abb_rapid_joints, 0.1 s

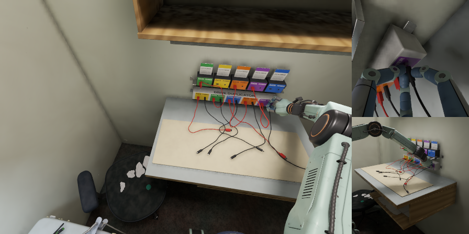R joints 29 66 56 -107 -36 -97, 755 -268 909, 74 21 -64, -62 -14 -77, 10, tips 0 -18 145, 8 5 143, -8 -8 141. Torso joints 306. Base. Head 8 50. Camera 45 221 1554, 64 9 -76, 14 -99 0
MoveAbsJ [28.5,65.6,55.8,-106.8,-36.2,-97.3], vmax, fine, tool0;
g_MoveTo 10.0;
Set_thumb [0.0,-17.8,144.8];
Set_index [8.0,5.5,143.0];
Set_middle [-8.2,-8.0,141.2];
Set_torso [306.1];
Set_base [0.0,0.0,0.0];
Set_head [8.1,49.9];

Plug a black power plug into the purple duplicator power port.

MoveAbsJ [28.4,66.4,54.2,-107.7,-35.9,-95.6], vmax, fine, tool0;
g_MoveTo 14.8;
Set_thumb [0.0,-23.7,147.8];
Set_index [-8.3,-6.5,131.0];
Set_middle [11.7,-3.8,131.3];
Set_base [0.2,0.0,0.0];
